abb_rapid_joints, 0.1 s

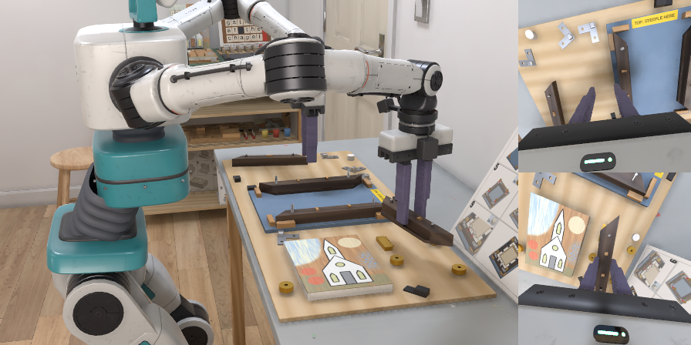R joints 111 48 -119 84 -75 79 112, 521 -326 877, 0 0 -100, 99 16 -1, 27. L joints 115 24 -121 99 -69 68 59, 455 109 870, 0 0 -100, -9 -100 0, 45. Torso joints 296. Base. Camera 18 -1316 1350, 20 92 -33, 98 -22 -3
T_ROB_R: MoveAbsJ [110.8,48.0,-119.1,84.1,-74.7,79.0,111.6], vmax, fine, tool0;
T_ROB_R: g_MoveTo 27.0;
T_ROB_L: MoveAbsJ [115.4,24.5,-121.4,99.5,-69.2,67.7,59.4], vmax, fine, tool0;
T_ROB_L: g_MoveTo 45.1;
Set_torso [296.2];
Set_base [0.0,0.0,0.0];

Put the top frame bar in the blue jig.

T_ROB_R: MoveAbsJ [111.6,48.4,-117.3,93.1,-76.0,79.1,98.0], vmax, fine, tool0;
T_ROB_R: g_MoveTo 17.0;
T_ROB_L: MoveAbsJ [118.9,35.0,-125.2,107.4,-71.2,67.3,53.9], vmax, fine, tool0;
Set_base [-0.2,0.0,0.0];
